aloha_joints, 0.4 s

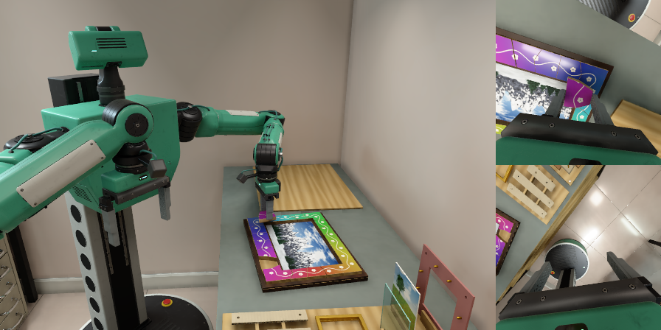R joints 85 49 -58 123 -77 115 -104, 448 -225 293, 0 -1 -100, 0 -100 1, 110. L joints 58 73 -70 136 76 -89 -65, 383 311 71, 0 0 -100, -80 61 0, 50. Torso joints 557. Base. Camera 981 -581 638, -57 75 -35, 80 60 -1
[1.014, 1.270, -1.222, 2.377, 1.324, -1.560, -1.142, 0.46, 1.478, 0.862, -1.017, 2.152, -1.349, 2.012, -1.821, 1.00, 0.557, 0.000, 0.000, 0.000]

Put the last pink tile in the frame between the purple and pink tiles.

[1.083, 1.034, -1.253, 2.267, 1.318, -1.645, -1.613, 0.37, 1.478, 0.862, -1.017, 2.152, -1.348, 2.012, -1.821, 1.00, 0.557, 0.000, 0.000, 0.000]
